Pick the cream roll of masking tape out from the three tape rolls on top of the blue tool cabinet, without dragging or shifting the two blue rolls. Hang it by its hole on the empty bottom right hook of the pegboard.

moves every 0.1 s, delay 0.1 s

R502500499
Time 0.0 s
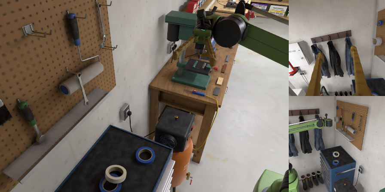C539 R540578384465508407406499535096e676593355

R498505499502500500500
R493515498504501500500
R486528496507502500500
R482538495510502501500
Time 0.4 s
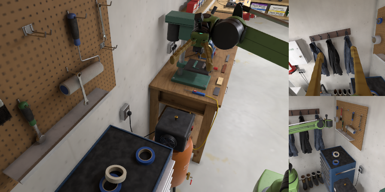C539 R535588383463515408407496536096e675593356

R479546494513502501500
R478552494515502501500
R479554494516501501500
R479555496517501501500
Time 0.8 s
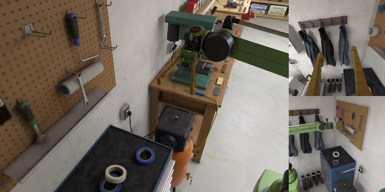C539 R526608381462530413408488536096e673593357

R479556497518501502500
R481556497518500503500
R481556498519499503500
R481557499520499503460
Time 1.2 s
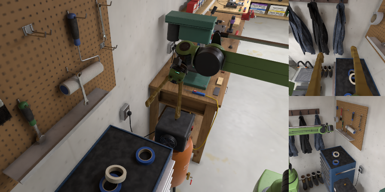C539 R516634380461550423408475530096e669594358

R483556500520498504460
R483556501521497505460
R482556502522497506460
R483556502523496506460
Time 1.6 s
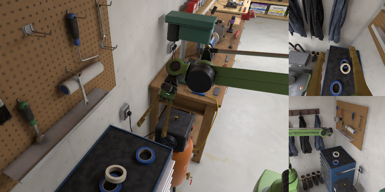C539 R507660381459568439410460516079e666594359

R483555503524494506460
R481555505524493506462
R481553505524492507500
R483549504525491508500
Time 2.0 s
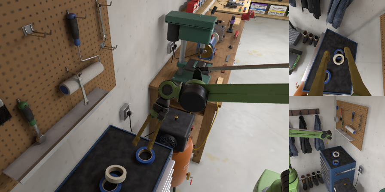C539 R498688383457583465415449485039e660595360

R482545504524491508500
R481543503524490507500
R480541502524490507500
R478539501523489507500
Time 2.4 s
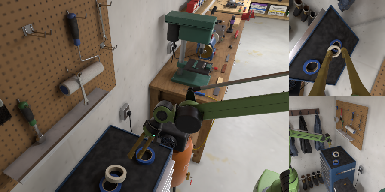C539 R488708384450586488426451454032e653596360

R476540500522489507500
R473543499521489507500
R473542497518490506500
R475539498513493504500
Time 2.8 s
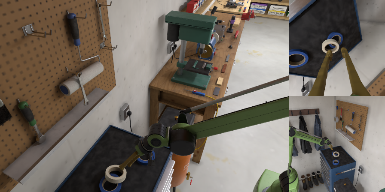C539 R478725384443582503439460432032e637600361

R481531499507496502500
R487522500503498501500
R494512500
R498504499
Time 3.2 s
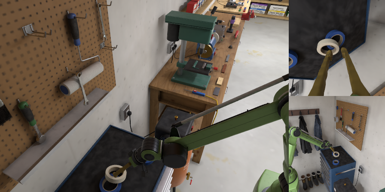C539 R471736384441581506443464427032e626604361

hold
hold
hold
hold
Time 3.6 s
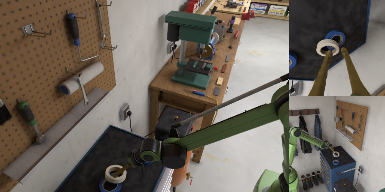C539 R471736384441581506442464427032e626604361

hold
R502497499
hold
hold
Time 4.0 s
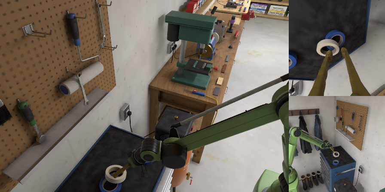C539 R471735384441581506442464427032e626604361

hold
R493506502501500500500
R485514504
R480520505501499500500
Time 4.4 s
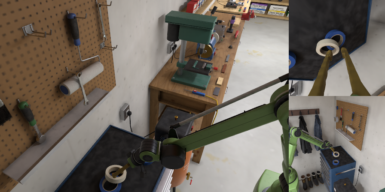C539 R467739385441581506442464426032e622606362

R481521504
R484520503501500500500
R486519502
R490513501
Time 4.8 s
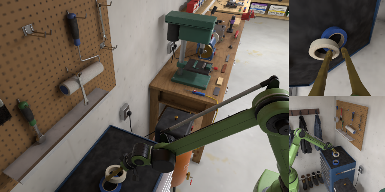C539 R460749386441581507443465426032e611613364

R494507500
R498503499
hold
hold
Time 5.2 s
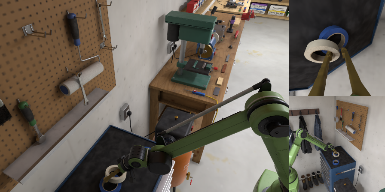C539 R458751386442581507443465426032e608614364

R501498500500500500468
hold
hold
hold
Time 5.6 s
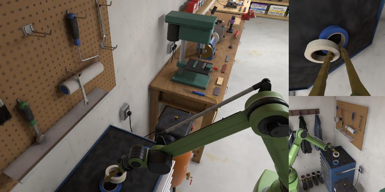C539 R458751386442581507443465426018e608614364

hold
hold
hold
hold
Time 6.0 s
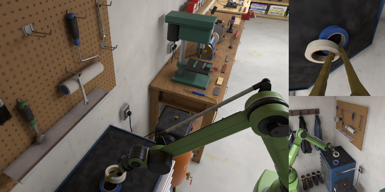C539 R458751386442581507443465426015e608614364

hold
hold
R501489499
R502478500
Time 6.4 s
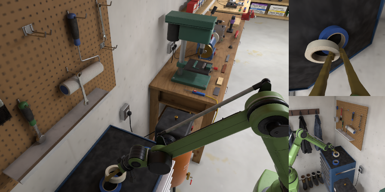C539 R458748386442581507443465426015e609614364

R504468502500501500500
R505460505498503501500
R508451511493510502500
R513447518488517502500
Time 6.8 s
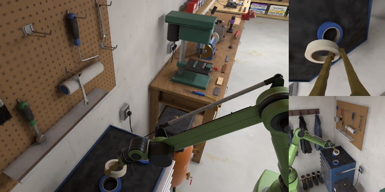C539 R460733389442581507438461432015e620608363

R516449523485520503500
R517452526485522504500
R518454529484524504500
R518456531484524504500
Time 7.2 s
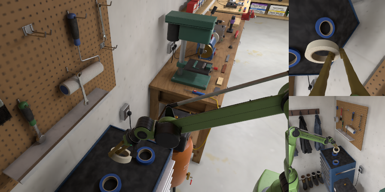C539 R467711401441580507423446467015e635601364

R518459532485524504500
R519460532485524504500
R519460533485523505500
R518460534485523505500
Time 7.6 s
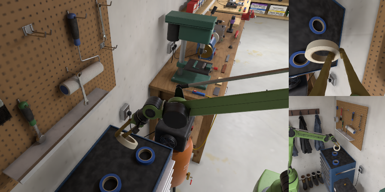C539 R475694416439579509422438511015e646597364

R518461534485524505500
R518462533485524506500
R518462534485523507500
R518462535485523507500
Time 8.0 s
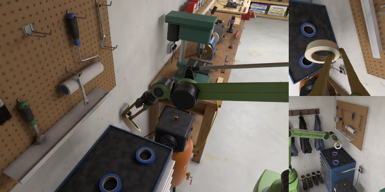C539 R483675433436576513442441556015e655596364

R517462535485523507500
R516461535485523507500
R515461535485523508500
R515462535485523508500
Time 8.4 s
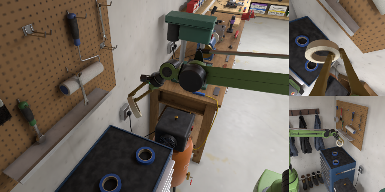C539 R489661447434573517468452582015e660595364

R515461536485523509500
R513460536485523510500
R511459536485522510500
R509458536485521511500
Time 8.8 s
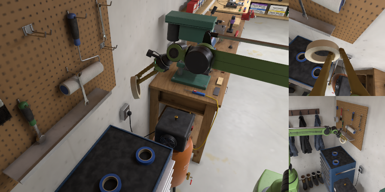C539 R495641465430568524509475596015e661595365

R505457536485521512500
R501456534485521512500
R494459530487517510500
R488465526490512508500
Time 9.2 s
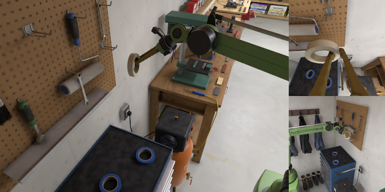C539 R493623480428563529538500593015e657596370

R485476518494507506500
R486485509498504504500
R492492503
hold
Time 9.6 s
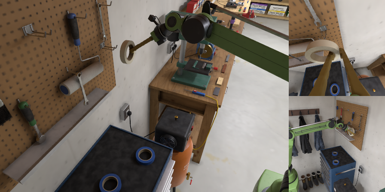C539 R488618484427561531543506590015e651598375

hold
R502498499
R500498500
R489500505
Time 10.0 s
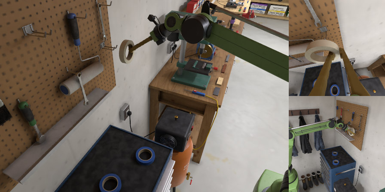C539 R488618484427561531543505590015e651598375

R477502509
R472503511
R475500511500500501500
R478498511
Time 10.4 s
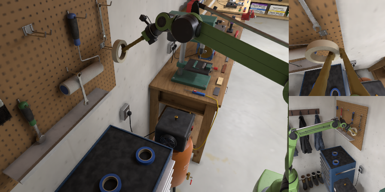C539 R475619489427561531543506590015e640602382

R479501511
R483506508
R490508504
R495509501
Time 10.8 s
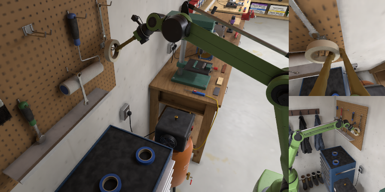C539 R468622493427561531542506590015e633606387

R496510500
R498508500
R501504500
R502501499
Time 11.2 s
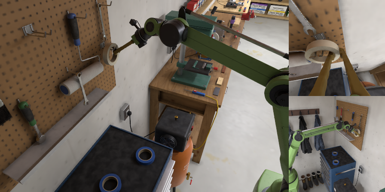C539 R467626493426560531543506590015e632606387

hold
hold
hold
hold
hold
